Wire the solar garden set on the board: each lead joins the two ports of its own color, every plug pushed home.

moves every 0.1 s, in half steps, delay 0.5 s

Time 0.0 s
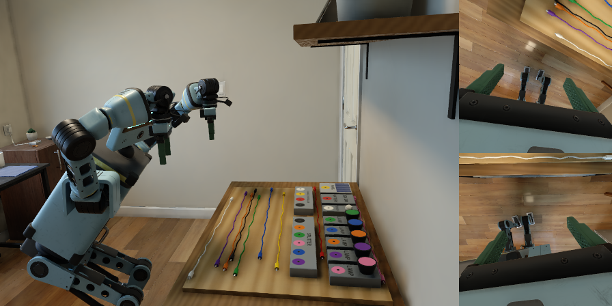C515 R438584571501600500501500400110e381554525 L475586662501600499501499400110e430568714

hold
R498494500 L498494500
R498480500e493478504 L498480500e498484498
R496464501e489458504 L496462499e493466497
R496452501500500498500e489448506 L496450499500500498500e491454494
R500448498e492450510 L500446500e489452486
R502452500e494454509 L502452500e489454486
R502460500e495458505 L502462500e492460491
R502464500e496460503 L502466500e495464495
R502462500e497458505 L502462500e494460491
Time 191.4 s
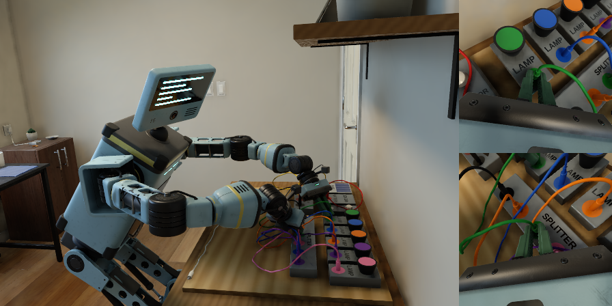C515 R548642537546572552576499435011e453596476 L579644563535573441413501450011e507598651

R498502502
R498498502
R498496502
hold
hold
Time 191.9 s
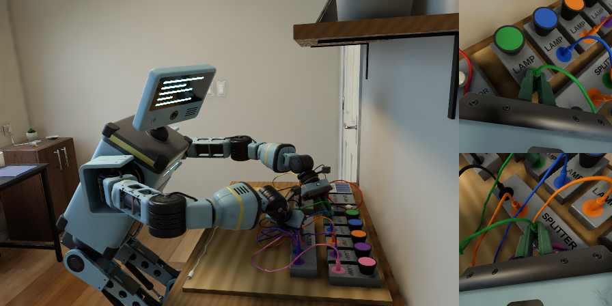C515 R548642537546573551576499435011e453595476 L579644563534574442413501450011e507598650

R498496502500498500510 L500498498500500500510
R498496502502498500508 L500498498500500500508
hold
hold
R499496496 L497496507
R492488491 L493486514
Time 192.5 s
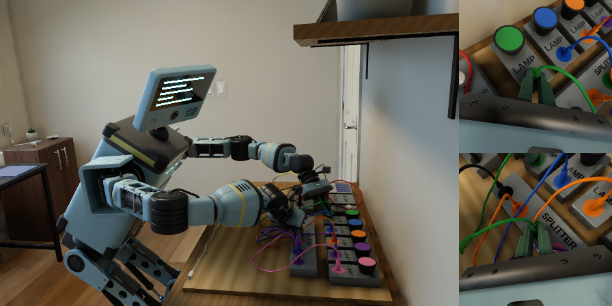C515 R548642537544574550576499435011e454594476 L579644563534574442413501450011e507598650

R482476483496500503500 L484472524502500500500
R473464477491498504500 L472460532508504500500
R460458475485496507500 L457452539517506503500
R450456475480494510500 L445450542524508505500e497436537
R445456478472492514500e483452495 L437452541530510506500e491432526
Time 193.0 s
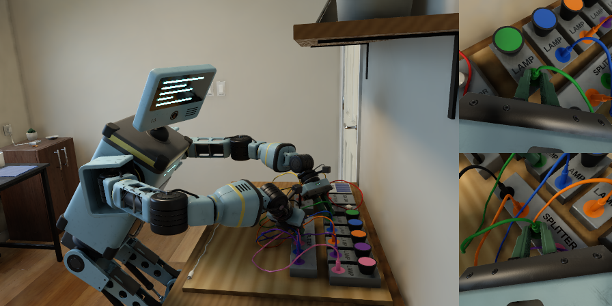C515 R548641537544574551576500435019e454595476 L579643563534574442413501450019e507597651

R439458482469492516500e486444501 L431454542536512507500e487434517
R436460484466490515500 L427458545536514507500e488438511
R429470482467490517500 L422470546538514509500
R427476482467490517500 L420476547538512509500
R423486481467490517500 L418486547538512509500
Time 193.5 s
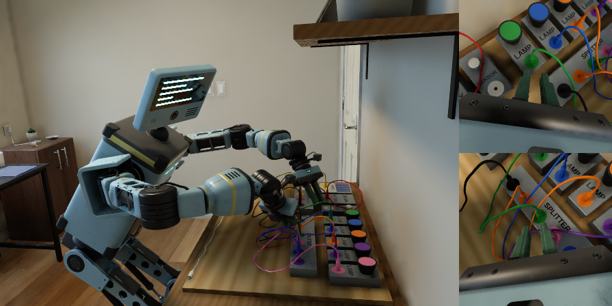C515 R537631531538582542578496438019e447585473 L568631573530582452411506455019e507582664

R423490481467490517500 L418492549536512507500e485460507
R421494481467492517500 L418496549536514507500e484460503
R421498481465490517500e494492499 L416500549538514509500e485466499
R423502481465490517500 L416502549538512509500e487472496
R423506481467490517500 L416506548538512507500e487474495
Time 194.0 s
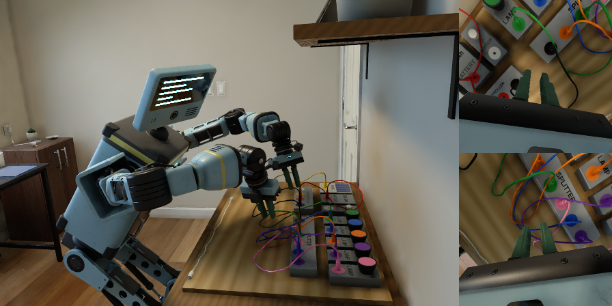C515 R518622526522596517585490448019e443575472 L548622586520596479406513469019e503568668

R421508481467490517500 L416508549538512507500e488476490
R423512481467492517500 L418512549536512509500e489478486
R425516482467492517500 L420516547536514509500
R427522482467490519500 L420522547538514509500
R429528482467490519500e515494511 L422526546538512507500
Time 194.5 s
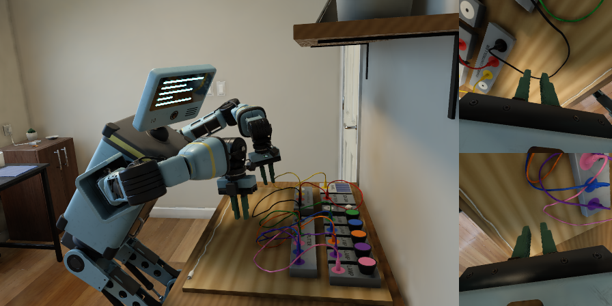C515 R497622521507599487590488459019e440571472 L526621600514598511402516485019e499559668

R434534478467490517500e517490515 L428532547536512507500
R442540475467490517500e523496514 L435538550536512507500
R454544473469492516500 L449546549536510507500
R467546470470492514500 L466552546534510507500
R480542471476494511500 L481548538528510507500e509526465
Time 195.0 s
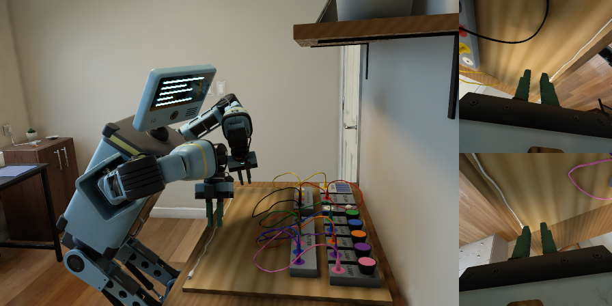C515 R478625516496591460595490469019e440569473 L506625612512591539401513500019e497556665

R492530479484496509500 L493536528519506504500
R496518489491496506500 L501522516513504502500
R499508496
L500502500
R500500500
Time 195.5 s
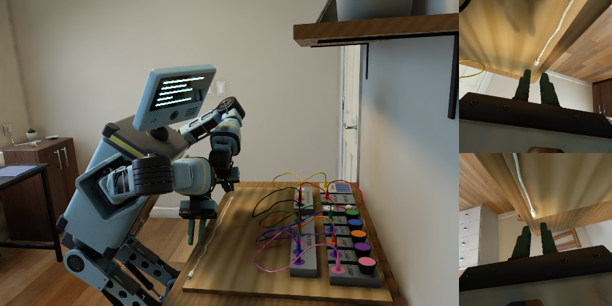C515 R464636509488574433598497479019e447571477 L491636625513574566401504514019e498559656

hold
R499504496500502500500 L501504506
R500510488 L504512518
R500520478500504500500 L507524535500504500500
R497532466500506500500 L513534553500506500500
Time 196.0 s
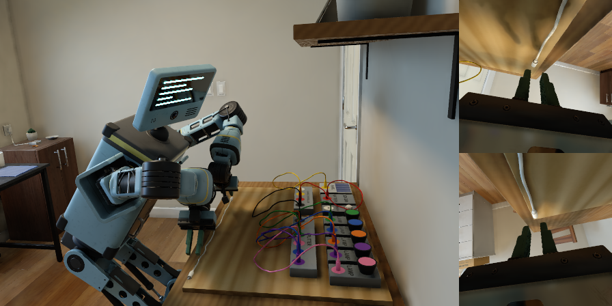C515 R463641506487567427598499482019e451573478 L490641629514567573402501518019e499562652

R495536464500506500500 L513536553500506500500
R494532471500504500500 L510532539
R496526480 L506524521500502500500
R498520492 L502520510e502506500
R500514498 L500514502
L500506500
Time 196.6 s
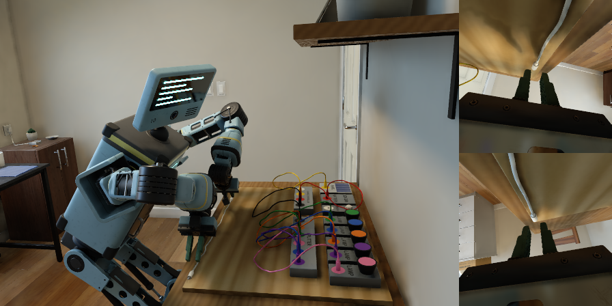C515 R463646500484567428598500478019e446578473 L492647638516567573402501521019e502566659

hold
hold
R500504500500500500481 L500506500498500500481
hold
hold
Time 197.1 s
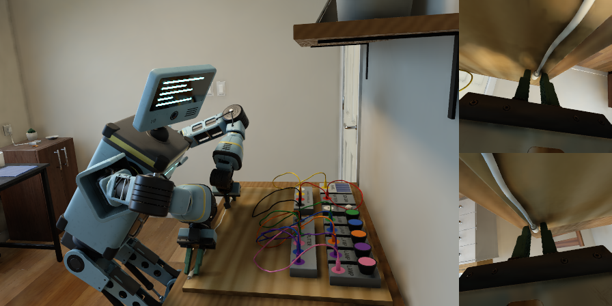C515 R462652496484567428597499477019e445581472 L493652642517567573402501522019e502567660

L502506500
R500494502504502499500 L502500500496500501500
R500474502507504496500 L502492500492498500500
R507450507511506492500e467468488 L502476498485496499500
R515430513516508487500e459462488 L499458496479494498500
R532422528521510484500e469460496 L505448495473492499500
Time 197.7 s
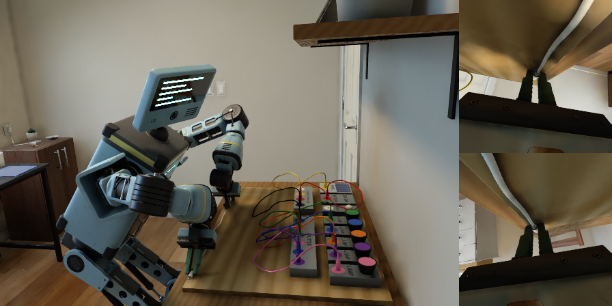C515 R462652496484567427597499477011e446581472 L493652642517567573403501522011e502567660

R553426542523512483500e491460508 L511442496471492500500
R572438555525512483500e515462522 L520442498469492498500e480492594
R582450561525512481500 L526444499469492498500e480504596
R587460566525514481500 L535448501469490498500e476504584
R589466568525514481500 L543452500471490498500e477506576
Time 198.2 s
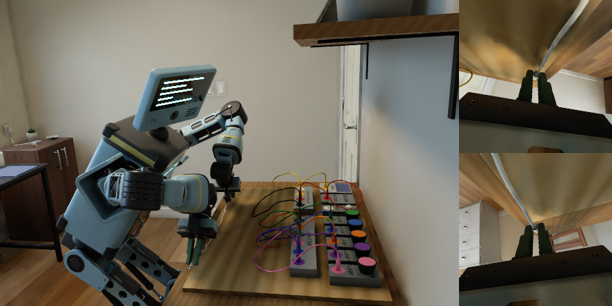C515 R463642498485574434596495473011e439576470 L493647641516574566402504519011e501563667

R591474567525512481500 L551460500469492498500e482526573
R591482569526512478500 L558466503469492498500e485534566
R594490571526512478500 L560472504469492498500
R594496571525512481500 L562478502469492496500
R596502571525512481500 L564486502469490496500e490540543
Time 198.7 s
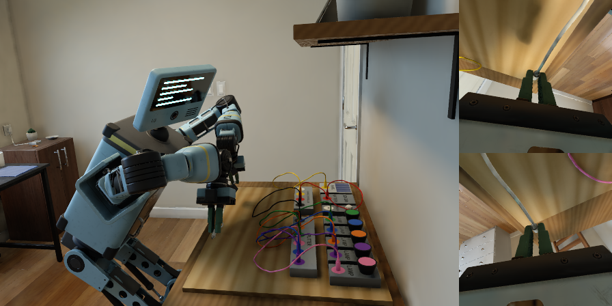C515 R485625515493590457590487458011e445565478 L500630641512591541401510508011e493560695

R596502571526512478500 L568490503469490498500e495546536
R596502571526512478500 L568494505469492498500e490534533
R596502571525512481500 L568496503469492496500
R596502571525512481500e542514549 L568498503469492496500
R598502570526512478500e538514547 L568498505469492498500
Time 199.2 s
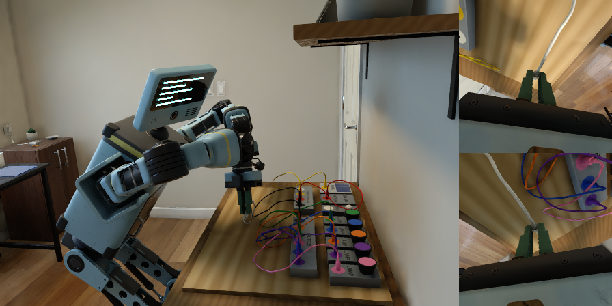C515 R510621534506598479581483444011e458565488 L516622641512598513401512497011e489569710

R598500570526512478500 L568498505469490498500
R596498571524514479500 L568498503469490496500
R598498570524514479500 L568498503469490496500
R598496570526512478500 L566496505469492496500
R597496568524512479500e532524569 L566498505469492498500
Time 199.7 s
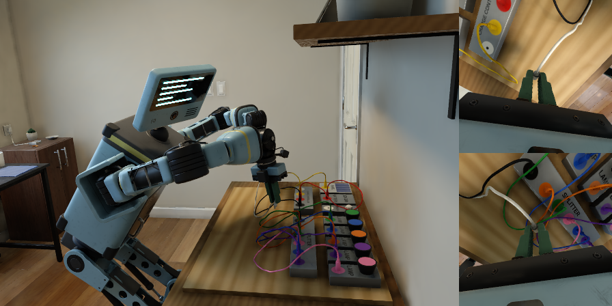C515 R533621552521598499572484433011e467569498 L533621642513598488402511487011e488576716

R595496569524512479500 L568500505469490498500
R593500567524512479500 L562508504471490498500
R585512558523512481500 L551520502473492497500
R566520544517510484500 L535526501477494496500
R538532527512506489500 L516526501483496497500
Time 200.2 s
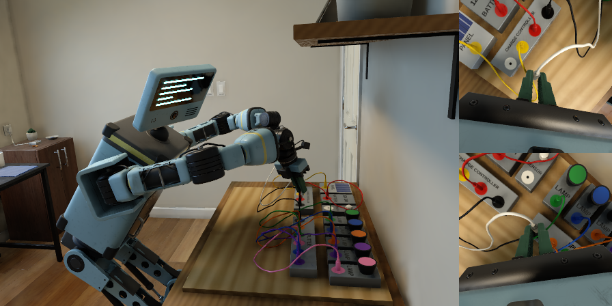C515 R562619573541589520560491420011e479577518 L553620643517589458403507475011e488584718

R516530511509504492500 L504516499489496498500
R506516501
hold
hold
L500502500
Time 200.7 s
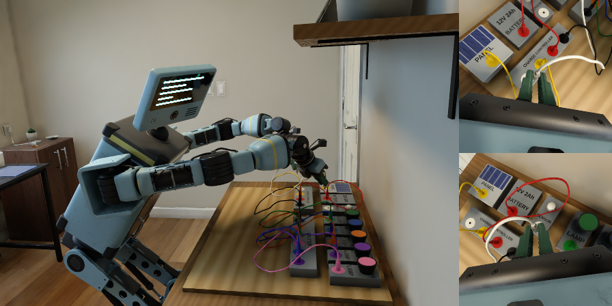C515 R583621589557576532550499414011e484587535 L566625644522576439406501467011e489592719

hold
hold
L500502498e500494500
hold
hold
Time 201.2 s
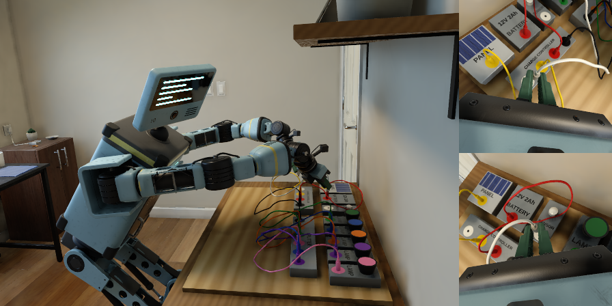C515 R585624589559574533549500413011e484588534 L566626643524574437406501466011e488593719

R500498500
hold
R500502500 L500502502
R502512500 L507512507
R502524500 L512524510
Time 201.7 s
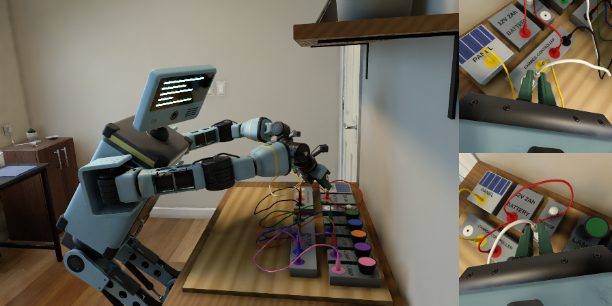C515 R585624589559574533549500413011e484588534 L566627643524574437406501466011e488592719

R502534502e503510504 L509534506
R500540500 L504536501
R500542500 L502536502
R500542500 L500536502
R500532500 L500530500
R500524500 L500524500
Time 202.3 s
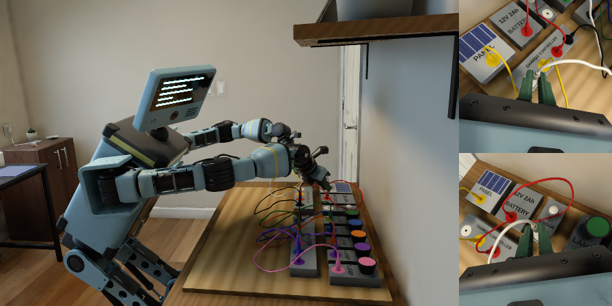C515 R585628589559574533549500413011e485590535 L568630645523574437406501466011e489594719

R500516500 L500518500
R500514500 L500514500
R500512500 L500512500
R498510500 L500510502
R498508500
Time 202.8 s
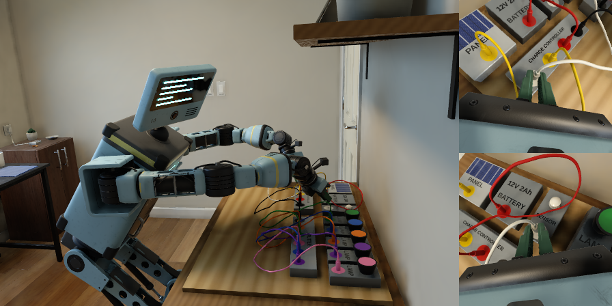C515 R585638589559574533549500413011e485595534 L568639645523574437406501466011e489598719

hold
hold
L498518502
L499530504
L497534507
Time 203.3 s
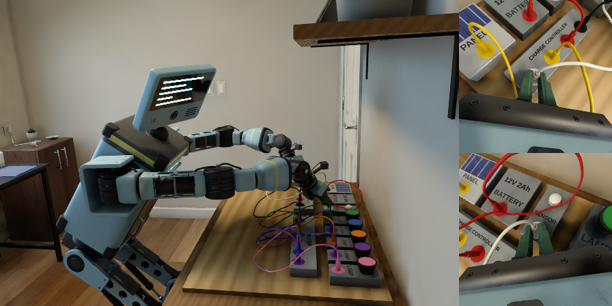C515 R585640589559573533549500413011e485596534 L568642645524574437406501466011e489599719

L497538507
R498510500 L497534507
R498514500 L497532507e502498498
R496522501 L499522504e505492495
R496530499 L498512502
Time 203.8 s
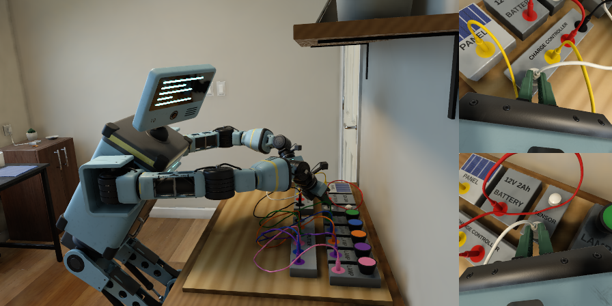C515 R585640589560573533549500413011e485596534 L568643645525573436406501466011e488600719

R494536499 L498504500
R494538499 L500500500
R494534499 L500498500
R494532499 L500496500
R496522501
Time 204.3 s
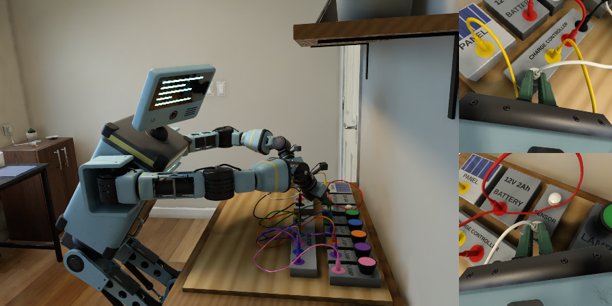C515 R585641589560572534549500413011e485597533 L568643645525572435406502466011e488600719

R498510502
R498504502
R498498502
hold
R498498502
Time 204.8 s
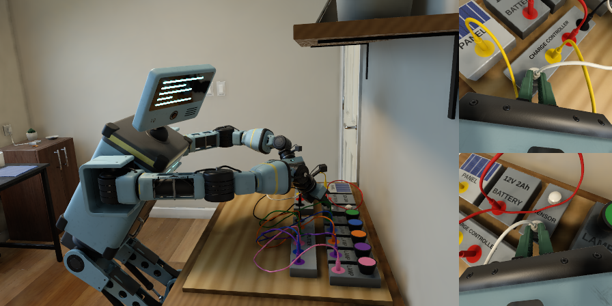C515 R585642589561571534549499413011e485598532 L568643644524574437406501466011e489599719

hold
hold
R498498502500500500511 L498496500498500500511
hold
hold
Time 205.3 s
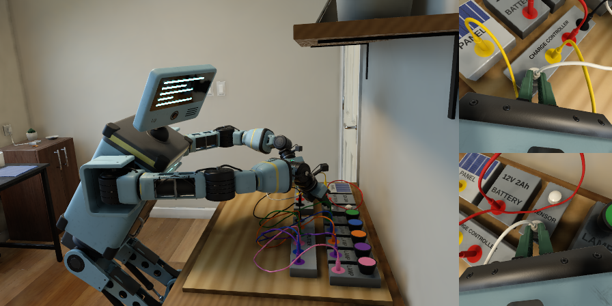C515 R585642589559574533549500413011e485597534 L569643644523574437406501466011e489599719

hold
R495494495 L500500502
R486482491e496476472 L499496506
R475466476500498500500 L496488511
R463452458 L493482514
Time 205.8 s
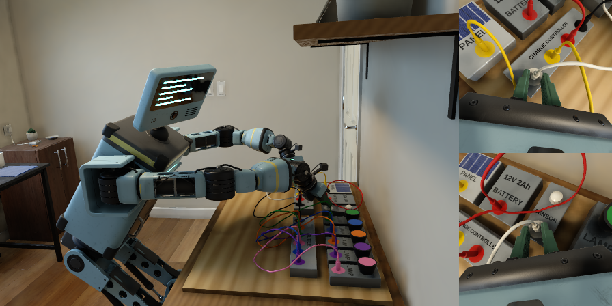C515 R585642589559574533549499413022e485597535 L568643645523574437406500466022e489599719

R458444441500496500500 L493476514
R457442427500492500500 L493470514
R456446415500492502500 L492466512
R457452409500490502500e455478409 L493466505
R457462407500490500500e454484415 L494466499
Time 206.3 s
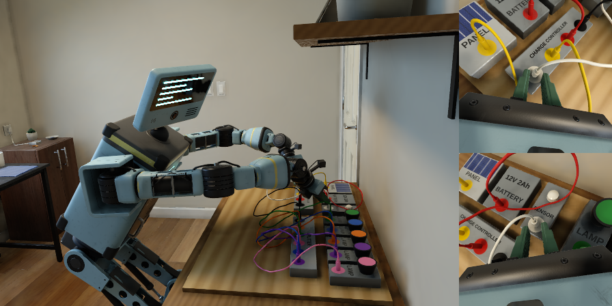C515 R581636586559574533550499413022e484593528 L568641646523574437406500466022e488598720

R456474403500490500500e451496418 L495464495
R456484401500490502500e445506421 L494464491
R455492399500490502500e445512427 L495466487
R455498399500490500500e442516432 L496470482
R455500399500490500500e441516438 L495474476
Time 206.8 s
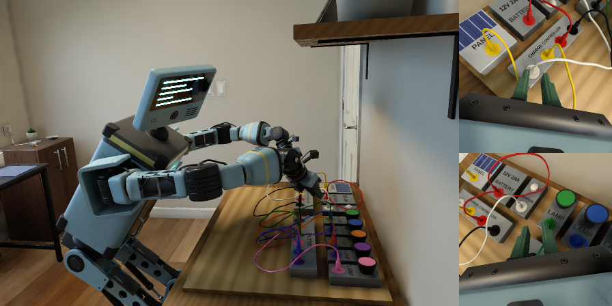C515 R569622564557574537555499417022e475585504 L566633649523574437406500466022e486596722

R455502399500490500500e442514446 L494486473
R455506399500490502500 L492504471
R456506401500490502500 L494516471
R455512399500490500500 L495526475
R456514401500490500500 L498530480
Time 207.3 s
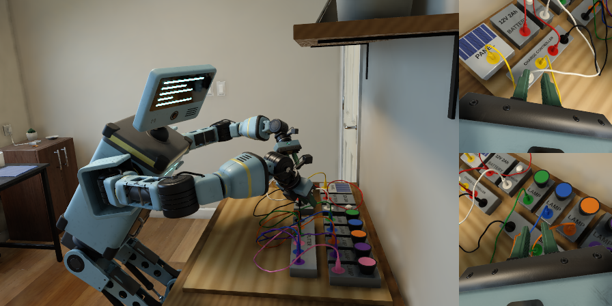C515 R556619534553573543563499423022e457587479 L564622645523574437406500466022e487592721

R456518401500490500500e454512475 L499532484e507504495
R459528408498490500500e461510479 L500532488
R466540423498490500500e471516486 L500530492
R480546449500492502500 L501528496
R493544477 L504522497
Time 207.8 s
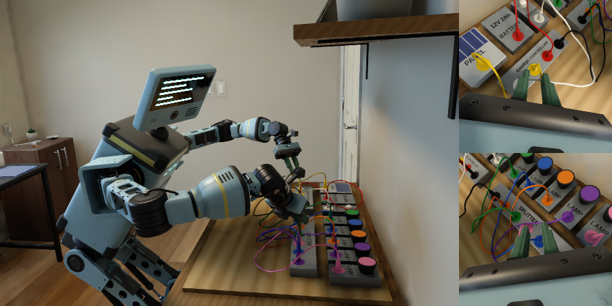C515 R544621509549573547570499428022e444591470 L563626638523574437406500466022e488592719

R499534496500498500500 L502514498
hold
hold
hold
hold
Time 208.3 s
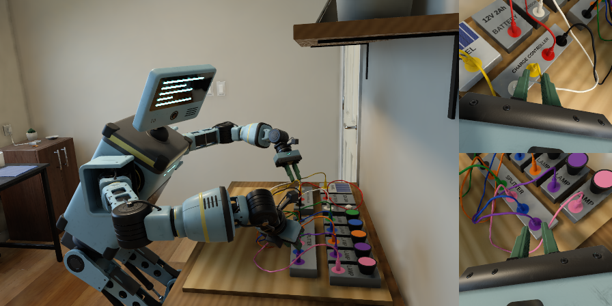C515 R536630490544574551575500434022e435596465 L563634636523574437406500466022e489594718

R500480498 L507514493
R497458495 L511526484
R494434491 L510532480
R492418489 L508530480
R492410489e502462502 L507524484
R492414491 L505520487
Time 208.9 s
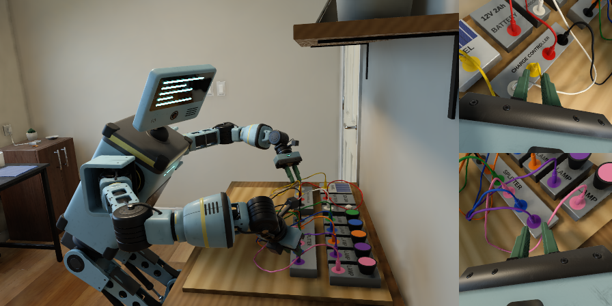C515 R536633490544574551576500435022e435597465 L563635635523574437406500466022e489595718

R495428493 L502514491
R496448493
R497472496
hold
R502500500
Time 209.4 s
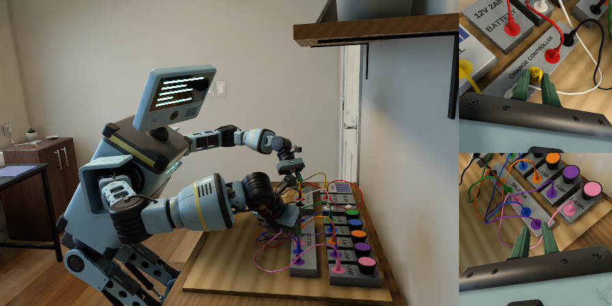C515 R534615487544574551576499435022e434591465 L565642631523574437406500466022e492598714

hold
hold
L500502500500502500478
hold
hold
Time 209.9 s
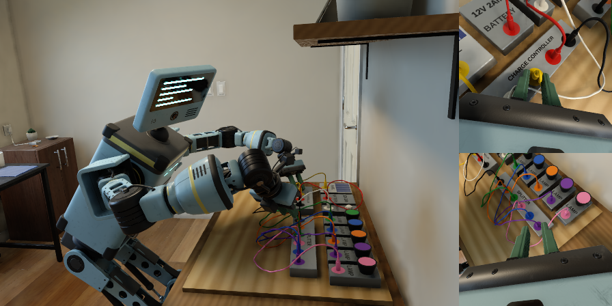C515 R532603486544574551576499435022e436587466 L566643630523574437406500466022e493599714

hold
hold
hold
L500504500
R500500500 L500512502
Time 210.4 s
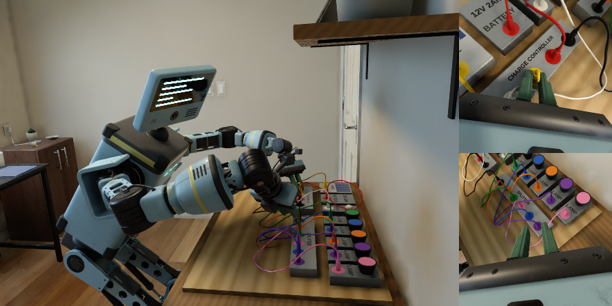C515 R533603486544574551576500435022e436587466 L566643630523574437406500466011e493599714

L499520504
L499528506e500502500
L499534506
L499534506
L499532506
L499522504
L500510500
L500502500
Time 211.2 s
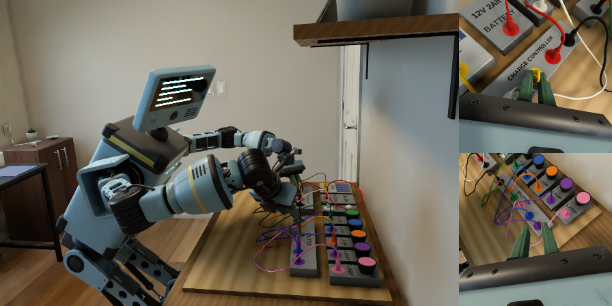C515 R532603486544574551576499435022e436587466 L566643630524572435406501467011e492599714

L500498500
L500496500
hold
hold
L500496500500500500518
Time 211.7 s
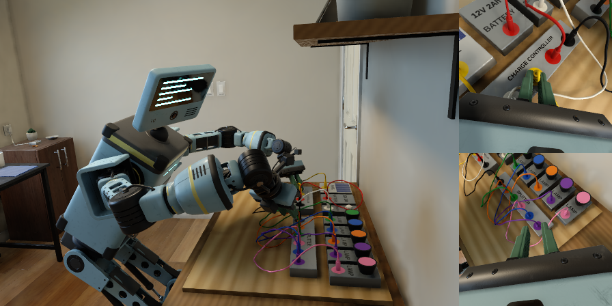C515 R532603486544574551576500435022e436587466 L566643630524573435406501466011e492599714

hold
hold
L500502500
L499494506
L493478518
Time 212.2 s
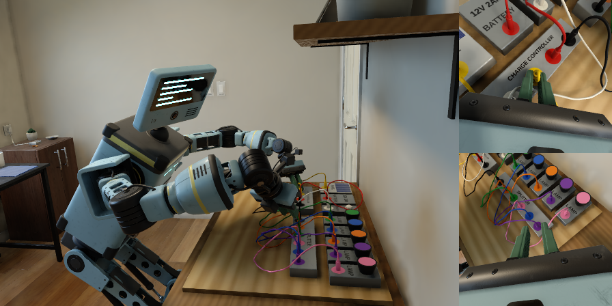C515 R533603486544574551576500435022e436587466 L566643630523574437406500466011e493598714

L489454529
L489432535
L488414533e484466520
L489400525e486460513
L491396518e493460505
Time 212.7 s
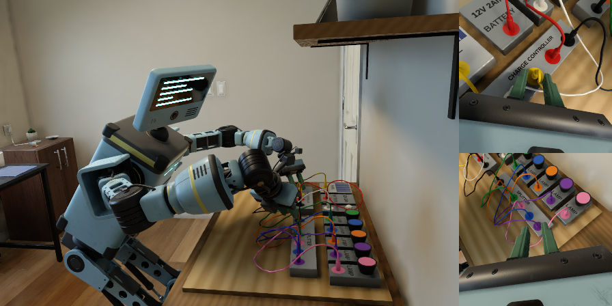C515 R533603486544574551576500435022e436587466 L565642631523574437406500466029e493598714

L495402513e494460499
L496420509
L497436507
L499460504
L501482504
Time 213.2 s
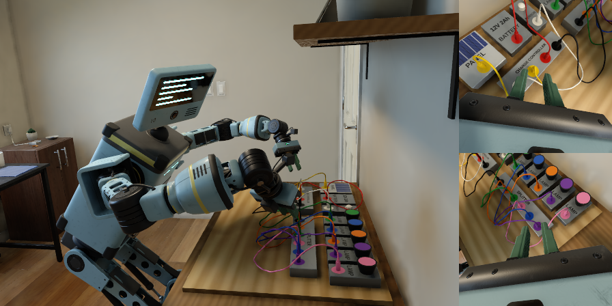C515 R533603486544574551576499435022e436586466 L562620639523574437406501466029e488591719

hold
hold
hold
hold
hold
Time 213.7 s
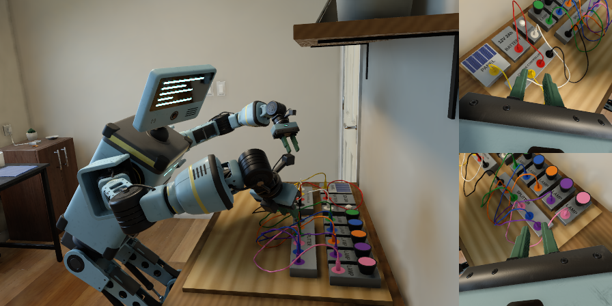C515 R533603486544574551576500435022e436587466 L561602641523574437406500466029e488583718

hold
hold
hold
hold
hold
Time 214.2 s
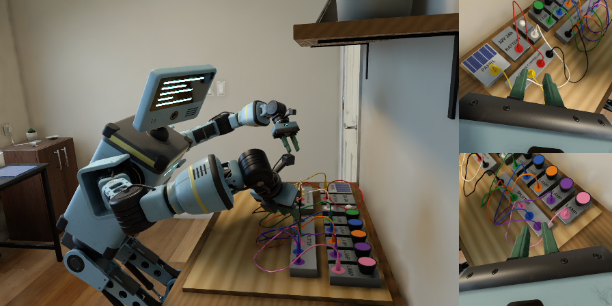C515 R533603486544574551576500435022e436587466 L561602641523574437406500466029e488583718

hold
hold
hold
hold
hold
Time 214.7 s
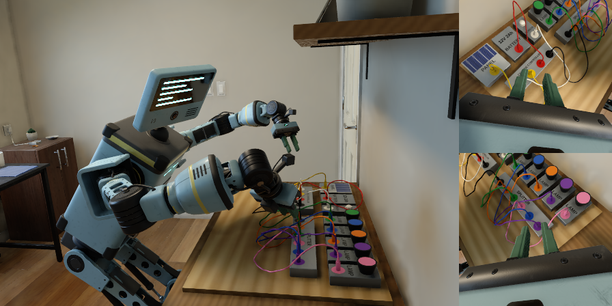C515 R533603486544574551576500435022e436587466 L561602641523574437406501466029e488583718

done
